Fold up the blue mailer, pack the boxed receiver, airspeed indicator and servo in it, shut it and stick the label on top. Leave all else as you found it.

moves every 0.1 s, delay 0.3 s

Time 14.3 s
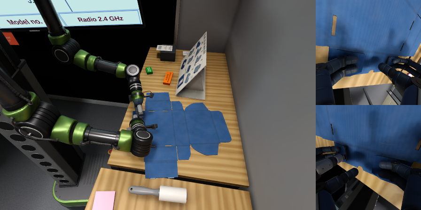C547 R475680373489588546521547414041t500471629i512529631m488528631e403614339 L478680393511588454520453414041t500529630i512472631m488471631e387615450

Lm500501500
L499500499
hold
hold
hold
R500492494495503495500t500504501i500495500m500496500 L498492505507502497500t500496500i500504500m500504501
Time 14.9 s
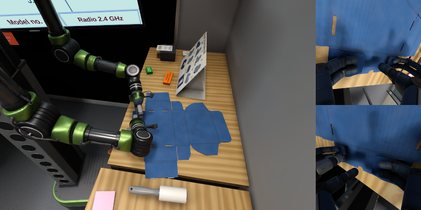C547 R475680373489588546521547414040t500471629i512529631m488528631e403614339 L478680393510588454521453414040t500529630i512472631m488472630e387615450

R501486488490506491500m500495500 L497485511514504495500t500495500i500505500
R501484483487508486500t500505500i500495500m500495500 L496483516519506491500t500495500i500505500m500505500
R500486482487509484500t500505500i500495500m500495500 L496486518520505488500t500495500i500505500m500505500
R500491482487509483500t500506500i500495500m500495500 L496492519520504485500t500495500i500505500m500505500
R501495483488509482500t500505500i500495500m500495500 L497496519519503484500t500495500i500505500m500505500
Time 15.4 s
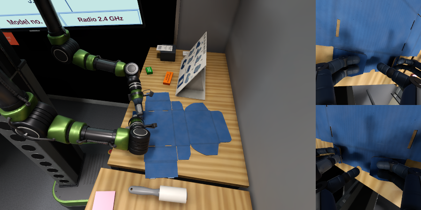C547 R476677370498592539520538410032t500474630i512524631m488524631e396615339 L478677396513592464515462409032t500525629i512476631m488476631e384616450

R502498483489509482500t500505500i500495500m500495500 L497499519518503482500t500495500i500505500m500505500
R502500484490509481500t500505500i500495500m500495500 L497500518516502481500t500495500i500505500m500505500
R501500485491508480500t500505500i500495500m500495500 L496501515513501479500t500495500i500505500m500505500
R499500487492508479500t500505500i500495500m500495500 L496501512510500478500t500495500i500505500m500505500
R498500489494506478500t500505500i500495500m500495500 L495501510508499477500t500495500i500505500m500505500
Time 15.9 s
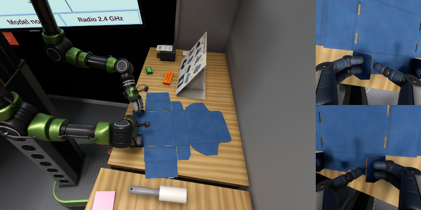C547 R477675363524595522515518403018t500482630i512517631m488517631e381615340 L477675404534593487505485401017t500517629i512483631m488483630e375615453

R498501491496505478500t500505500i500495500m500495500 L496502509506499476500t500495500i500505500m500505500
R498502492497505477500t500505500i500495500m500495500 L496502508506499475500t500495500i500505500m500505500
R499502493498505477500t500505500i500495500m500495500 L497503507505499475500t500499500i500505500m500499500
R498502493498504477500t500500499i500495500m500500499 L497503507505499475500t500501500i500505500m500499500
R499503493498504477500t500504497i500498498m500497498 L497503507505498477500t500496497i500502498m500503498
